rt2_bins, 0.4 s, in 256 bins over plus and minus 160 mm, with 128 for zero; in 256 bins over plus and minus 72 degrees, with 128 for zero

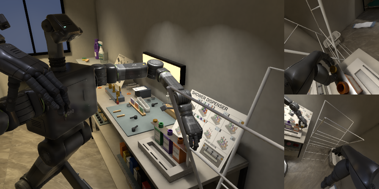R 322 -343 548, 0 0 -100, 89 45 0, 96, tips 15 -12 123, 21 106 124, 4 106 125, -13 107 122, -28 104 102. L 518 202 156, 0 1 -100, -72 69 0, 31, tips 14 -24 124, 24 -70 125, 6 -70 125, -10 -40 66, -21 -39 60. Base. Camera 713 -606 736, -43 82 -37, 89 46 -2

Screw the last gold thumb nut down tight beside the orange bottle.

0 128 128 128 128 128 128 0 128 128 128 128 128 128 128 128 128 128 128 128 128 128 128 128 128 127 128 128 187 173 128 128 128 128 128 128 128 128 128 128 128 128 128 128 128 128 128 128
